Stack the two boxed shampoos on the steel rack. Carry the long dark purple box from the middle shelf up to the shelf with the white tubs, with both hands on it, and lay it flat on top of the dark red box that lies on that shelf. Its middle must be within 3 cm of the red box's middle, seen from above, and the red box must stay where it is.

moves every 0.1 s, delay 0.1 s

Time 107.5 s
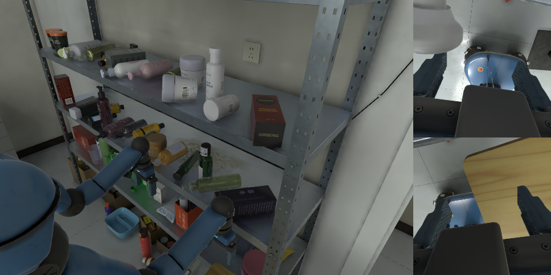C530 R515715405500600500574500433094e462669346 L435703477500600500574500433094e384668420

hold
R502493499501501498500 L505499495502501497500
R507484497504503496500 L512497487504504492500
R513472495507506493500 L522495477507507487500
R517461494508509490500 L531492468510509482500
R521453495509511489500 L535490463511510478500
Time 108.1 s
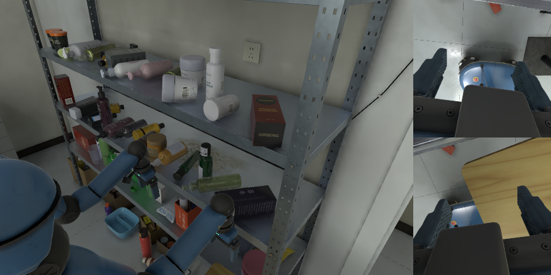C530 R520703403511599508568499427094e462670344 L444701468519598509567494426094e379673411

R523451498510511489500 L536489461511511477500
R523451502510511488500 L537488461511511477500
R523452504510511488500 L537487461511511477500
R522455509509511488500 L537486461511511477500
R520460515509511488500 L538485461511511477500
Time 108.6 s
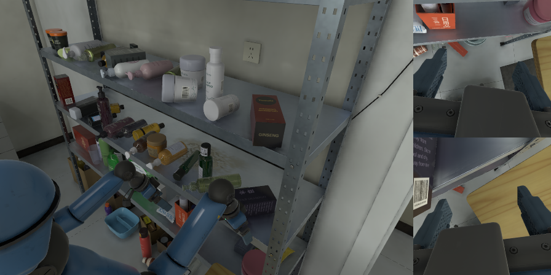C530 R534675406538590522549501413094e465668346 L466694444564574520543486411094e366679395

R518467523509511489500 L539483463511511476500
R517474531508511489500 L540483467511510476500
R516484540506511490500 L545484476512509477500
R515494547505511490500 L550484487513508477500
R515503549503510492500 L551487497512506479500
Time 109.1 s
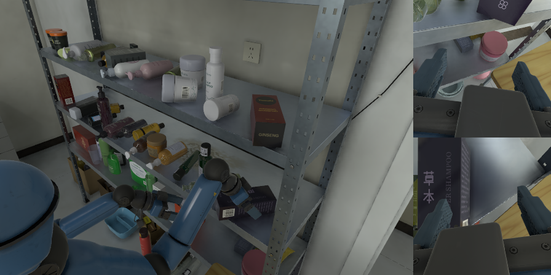C530 R542665423557579523532504405094e467662357 L488685431590539519524492403094e363679390

R514509546500509495500 L547493504510504482500
R511510538498507498500 L539497507508502486500
R509509529497505500500 L529500508506500491500
R505506517498503500500 L517500505503500495500
R501502506 L506500502501500498500
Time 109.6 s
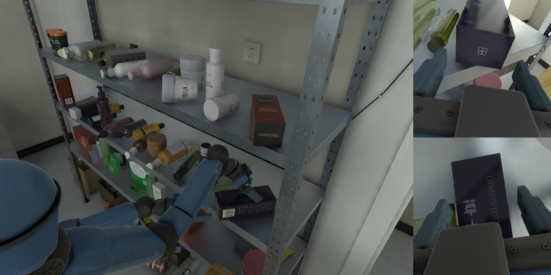C530 R549669442563577513520500402094e470651371 L506683433597516519519500402094e374677394

R499500500500500500500
hold
hold
hold
hold
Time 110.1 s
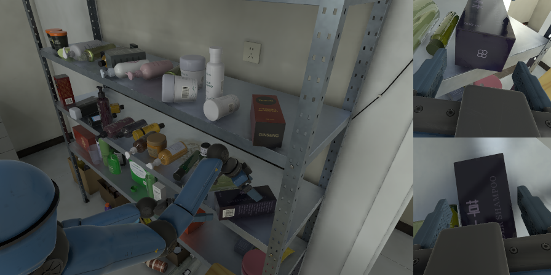C530 R548669442563577513520500402094e470650371 L506684433597515519519500402094e374677394

L501500500
R500500499 L501499500
hold
hold
R500500500 L501500500
R503505501 L505501501
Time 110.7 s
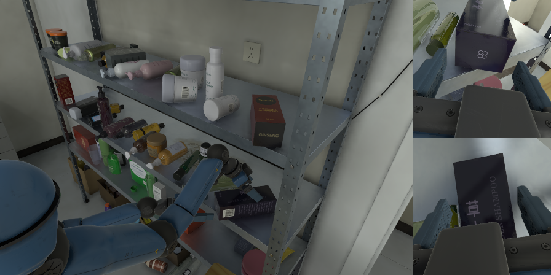C530 R548669441563577513520500402094e470651371 L507683433597515519520500402094e375677394

R508511502 L511503502
R514517503 L520505504
R518521503 L527505505
R519522503 L529504506
R517521503 L526504506
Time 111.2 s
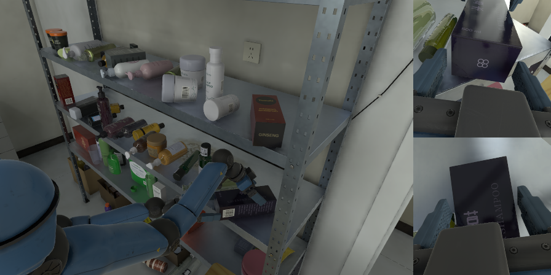C530 R556679443563577512519500402094e474648371 L518686436597515519520500402094e386673398

R512515503 L519503504
R508509502 L512501502
R503504500 L506500501
hold
hold
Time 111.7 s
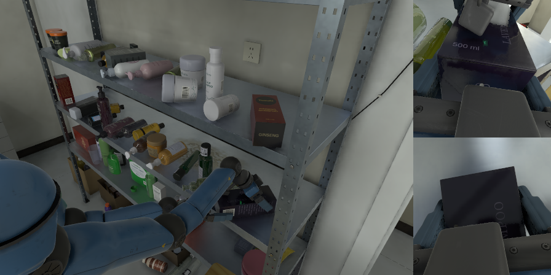C530 R560684444563577513520500402094e476645372 L525687437597515519519500402094e392670400

R500499500500500500495 L499499500500500500495
hold
R500500500500500500495 L500500500500500500495
hold
R499500500500500500495
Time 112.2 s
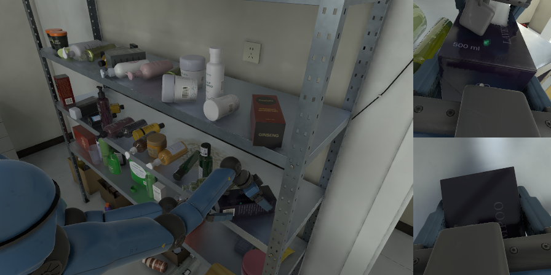C530 R560684444563577513520500402089e476645372 L524687437597515519519500402090e392670400

L500499500500500500495
R499500500500500500495
R500499500500500500504 L500499500500500500495
L500499500500500500504
hold
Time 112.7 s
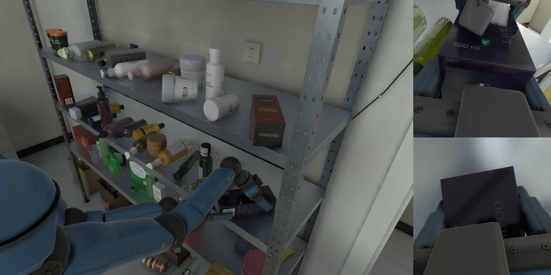C530 R560684444563577512519500402088e476645372 L524687437597516519519500402088e392670400

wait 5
L499499500
hold
R500498500
L499499499
hold
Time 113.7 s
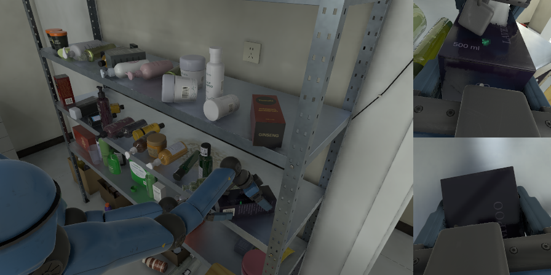C530 R560684444563577512519500402088e476645372 L525687437597516519519500402088e392670400

hold
R495491498 L494492498
R490484496501501500500 L489485497501501499500
R487480494501502499500 L486482496501502499500
R486481492501502499500 L485483495501502498500
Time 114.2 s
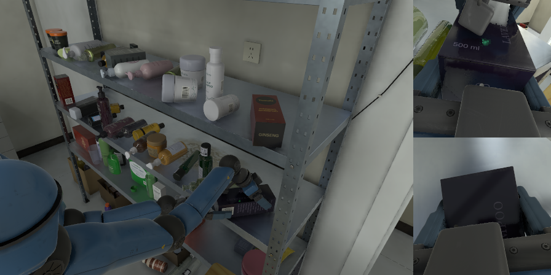C530 R558680443563577512518501402088e474648371 L522683436597515518518501402088e388672399

R491486495 L490488496
hold
hold
hold
R492489495501502499500 L491490496501502499500
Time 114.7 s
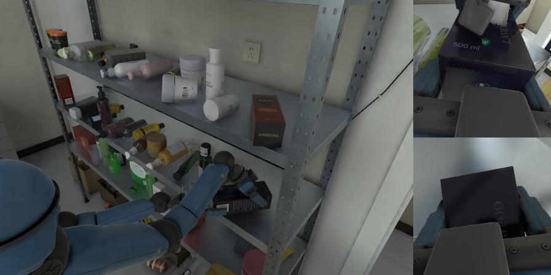C530 R555677441564576512517501401088e472649370 L519680435597514517517501401088e386673398

R483477489502503498500 L481480493502503498500
R473467483503505497500 L472471489503505497500
R467461478504506497500 L466466486504506496500
R465459477505506497500 L464464485505506496500
R467460477506506497500 L466465485506506496500
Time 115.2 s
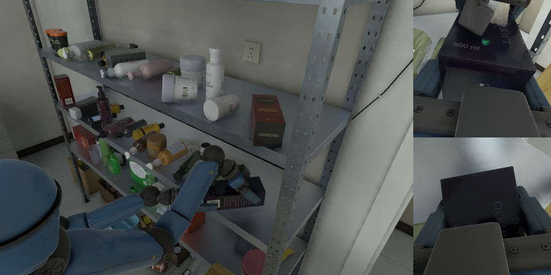C530 R543662434568573511510506401088e465657366 L507667431599510510510506401088e374677395

R468460478506506497500 L468465486506506496500
R468460478507506497500 L468464486507506496500
R468458478508505496500 L468464485508505495500
R468457478508504495500 L469464485508504494500
R468457478509503494500 L470464485509504493500
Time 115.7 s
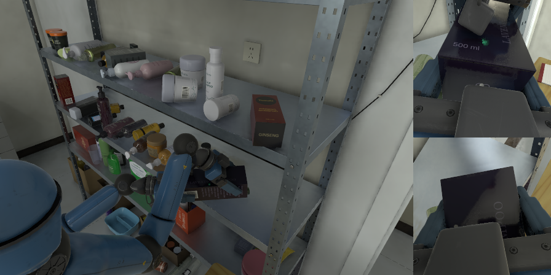C530 R523638421575565514500520402088e457660366 L488646422600501501500520402088e363679391

R469456479511503493500 L471464486510503492500
R471454482512502492500 L473463488511502491500
R473452485512501491500 L476461491512502491500
R477448490513501492500 L480457496513502491500
R481446495513501492500 L484453502513501492500
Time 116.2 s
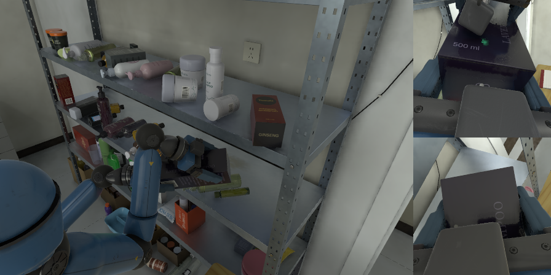C530 R509616413583551522501538408088e450658371 L475628417599488496501539408088e359680389

R489444503512501494500 L491450510511501494500
R497444510510501496500 L498448516509501495500
R505446516507501497500 L507449520507501497500
R512449519504501498500 L513451523504501498500
R519452522 L519454523501501499500
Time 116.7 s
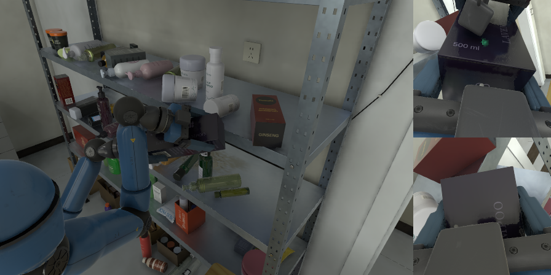C530 R506587417587539529503554416088e452640388 L473600425598481491503554416088e379674405

R524455522499500500500 L524457522498501500500
R530459521496500501500 L529460520496501501500
R535464520494500503500 L534464518494501502500
R542470516493500504500 L540469514493501504500
R547477512492500506500 L544473509492501506500
